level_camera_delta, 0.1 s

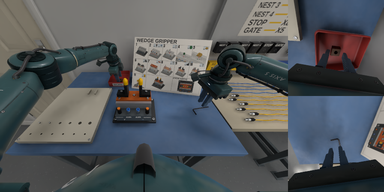R 273 324 307, 0 100 1, -19 -1 98, 18. L -171 360 570, 2 97 25, 9 -25 96, 40. Base. Head 0 43. Camera 1245, 0 68 73, 100 0 0

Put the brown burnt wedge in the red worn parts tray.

R500500500 L499474496 B500500500
